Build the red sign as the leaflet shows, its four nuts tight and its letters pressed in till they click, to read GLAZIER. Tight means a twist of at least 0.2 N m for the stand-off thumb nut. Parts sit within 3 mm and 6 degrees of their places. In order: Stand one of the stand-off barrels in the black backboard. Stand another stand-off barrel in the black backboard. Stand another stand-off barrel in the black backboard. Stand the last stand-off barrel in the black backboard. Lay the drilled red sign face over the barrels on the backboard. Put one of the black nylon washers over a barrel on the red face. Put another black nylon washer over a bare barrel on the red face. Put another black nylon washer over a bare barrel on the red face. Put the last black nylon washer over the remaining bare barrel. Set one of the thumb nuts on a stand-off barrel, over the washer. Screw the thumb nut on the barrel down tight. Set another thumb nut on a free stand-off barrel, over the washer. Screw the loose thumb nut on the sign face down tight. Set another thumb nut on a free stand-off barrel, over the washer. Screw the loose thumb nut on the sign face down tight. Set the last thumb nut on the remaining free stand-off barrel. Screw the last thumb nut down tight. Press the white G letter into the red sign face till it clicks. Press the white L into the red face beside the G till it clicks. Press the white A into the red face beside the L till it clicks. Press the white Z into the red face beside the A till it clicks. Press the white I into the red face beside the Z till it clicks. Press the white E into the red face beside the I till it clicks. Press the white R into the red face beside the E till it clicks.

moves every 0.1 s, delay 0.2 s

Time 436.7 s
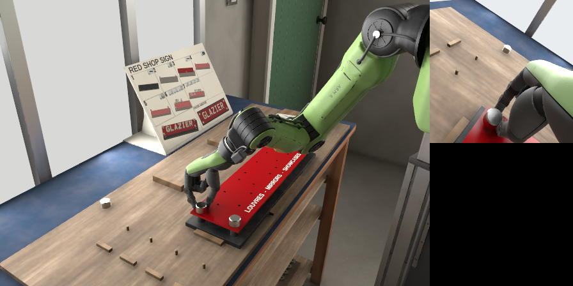C527 R493629426495599486408500539001t507535623i518558625m507544571r490541563e563609476

Rt499496500i505504500
Rt492502500i509498500
Rt489506500i511495500
Rt492507500i508493499
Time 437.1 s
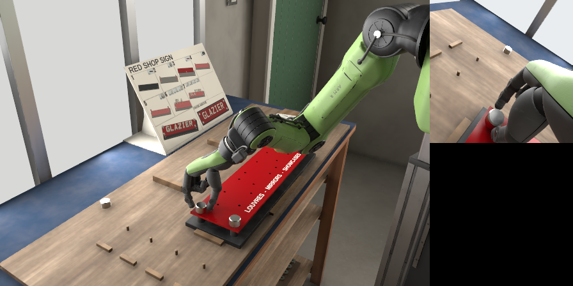C527 R493629425494599486408500538014t507526624i524565626m507544571r490541563e563609476

Rt499508500i502492499
Rt506511499i495489497
Rt510513498i492487496
Rt511507500i493489497
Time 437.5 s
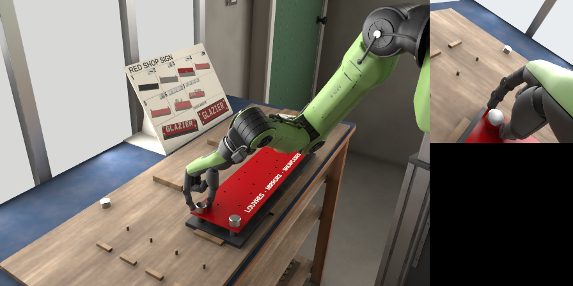C527 R493629425494599486408500539000t502535624i530557625m507544571r490541563e563609476

Ri495490497
Rt510506499i495491496
Rt510507499
Rt510507498
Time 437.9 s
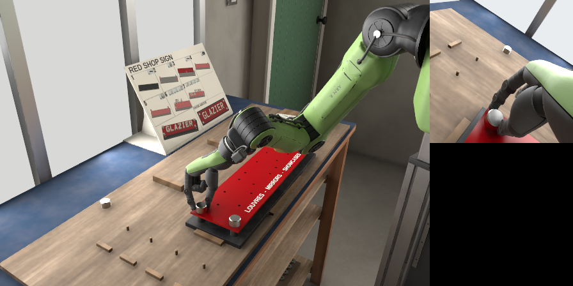C527 R493629425494599486408500539000t504535625i527557626m507544571r490541563e563609476

Rt511507498i496491496
Ri496491496
Ri496490496
Rt511508498i496491496
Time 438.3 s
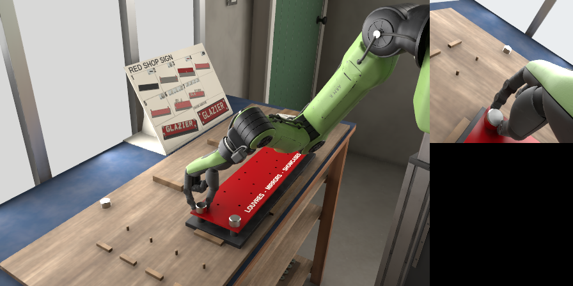C527 R493629425494599486408500539001t505535624i525558625m507544571r490541563e563609476

Rt502495501i499503500
Rt501492501i502505500
Rt500492501i503506500
Rt499495500i504503500
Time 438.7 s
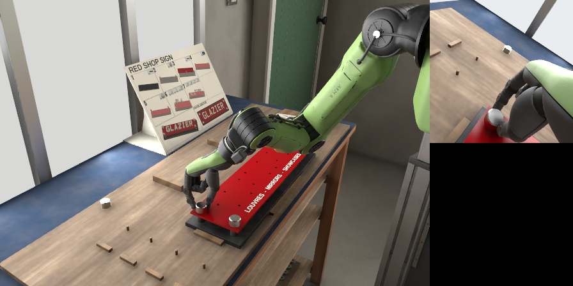C527 R493629425494599486408500538006t505532624i523561625m507544571r490541563e563609476

Rt496500500i504500500
Rt494503500i505497500
Rt494505500i505496500
Rt498506500i502494500
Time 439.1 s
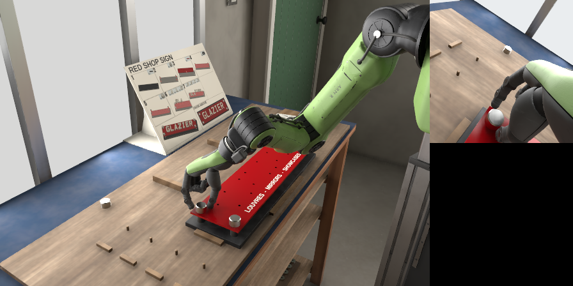C527 R493629425494599486408500539010t502528624i528563625m507544571r490541563e563609476

Rt505509500i497491499
Rt511512499i493487497
Rt511512499i492487496
Rt511506500i494490497
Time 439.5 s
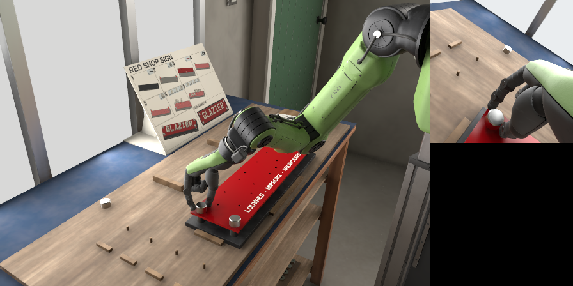C527 R493629425494599486408500539000t502536624i529557625m507544571r490541563e563609476

hold
Rt510506499i496491496
hold
Rt510507499
Rt510507499i496491496
hold
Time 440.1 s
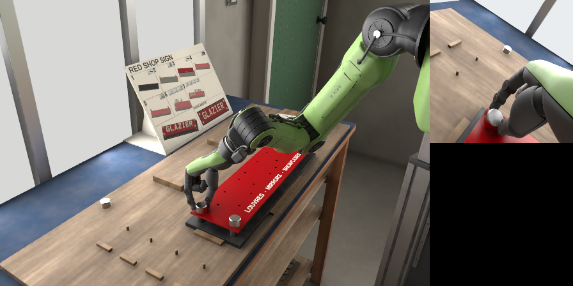C527 R493629425494599486408500539000t504536624i526557625m507544571r490541563e563609476

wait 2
Rt498495500i502502500
Rt497493500i504505500
Rt497494500i504504500
Rt497497500i503502500
Rt497501500i503499500
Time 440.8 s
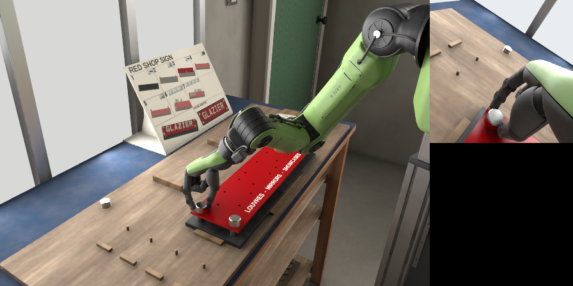C527 R493629425494599486408500538008t502530624i528562625m507544571r490541563e563609476

R500500500t497502500i503498500
Rt499504500i501497500
Rt503506500i497493499
Rt509511499i493489497
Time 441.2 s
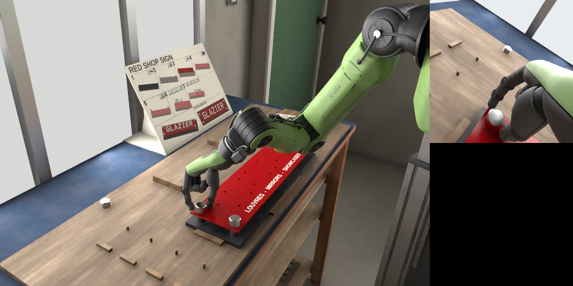C527 R493629425494599486408500539006t499532624i531560625m507544571r490541563e563609476

Rt511512499i492487496
Rt511507500i494490497
hold
Ri496491497
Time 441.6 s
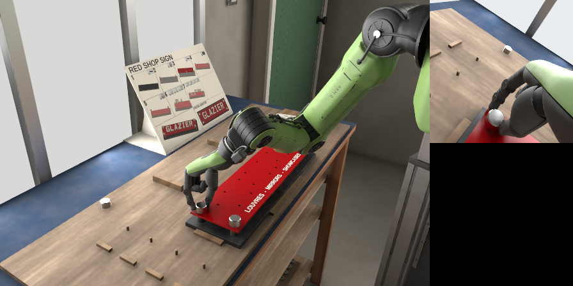C527 R493629425494599486408500539000t503536624i527557626m507544571r490541563e563609476

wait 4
Rt510506499
hold
Rt506508498i497489496
Rt500502500i500496498
Rt495496500i504502499
Rt496495501i504503500
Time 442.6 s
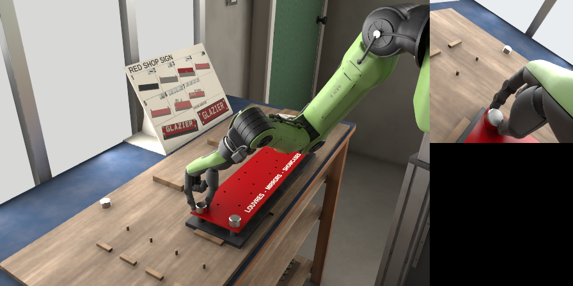C527 R493629425494599486408500538000t504536624i527557626m507544571r490541563e563609476

Rt501492500i499506500
Rt508492500i493507500
Rt513493500i488506500
Rt501500500i499500500
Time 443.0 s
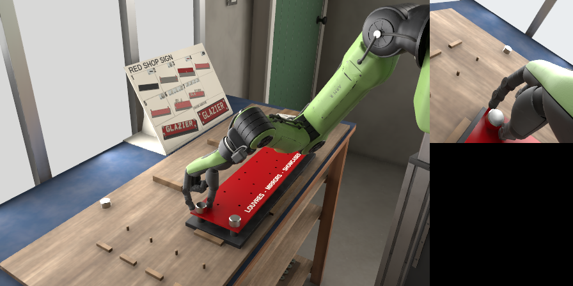C527 R493629425494599486408500539008t501530625i528562625m507544571r490541563e563609476

Rt500501500i500501500m500500501
Rt505500500i495503500m499500504r500499503
Rt508498500
Rt507496499i495504500
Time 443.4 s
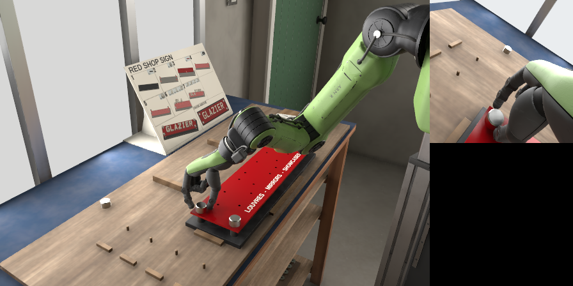C527 R493629425494599486408500539014t509527625i522566625m507544572r490541564e563609476

Rt504496499i497503500
hold
Rt500499500
hold
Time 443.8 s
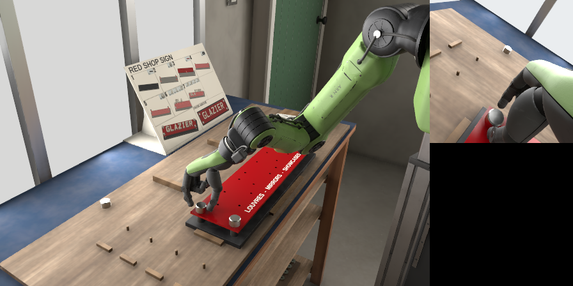C527 R493629425494599486408500539021t516522624i515571626m506544574r490540566e563609476

hold
R500491500501501500500
R497482500501503499500
R482482504502507499500
R466487509503510499500
